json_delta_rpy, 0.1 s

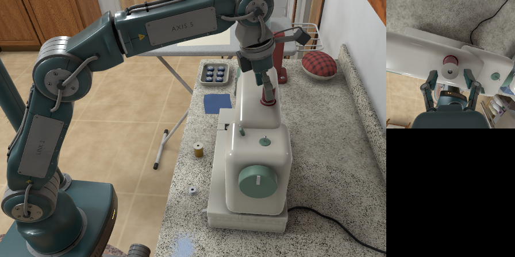R 565 205 317, 19 7 -98, 34 -94 0, 50. Camera 544 -401 736, -18 73 -66, 98 17 -8

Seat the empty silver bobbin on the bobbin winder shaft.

{"arm": {"position": {"x": -20.4, "y": -5.8, "z": 3.4}, "rotation": {"roll": -0.1, "pitch": 0.4, "yaw": -0.5}}}
